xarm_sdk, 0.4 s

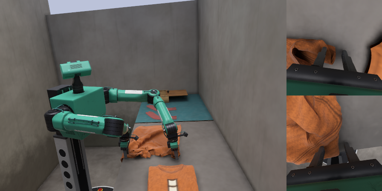R 341 66 19, 0 1 -100, 32 -95 -1, 53. L 689 152 24, 14 5 -99, 32 -95 0, 42. Base. Camera 1049 -1055 840, -41 87 -28, 91 41 -8
right.set_servo_cartesian([340.8, 65.6, 19.0, -179.5, -0.2, 18.7])
right.set_gripper_position(411)
left.set_servo_cartesian([688.6, 152.4, 23.5, 179.8, -8.7, 18.7])
left.set_gripper_position(321)
base.move(0.0, 0.0, 0.0)

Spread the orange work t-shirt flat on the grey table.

right.set_servo_cartesian([341.1, 65.4, 14.9, -179.5, -0.2, 18.7])
left.set_servo_cartesian([688.2, 152.4, 19.3, 179.8, -8.6, 18.7])
base.move(0.1, -0.1, 0.0)
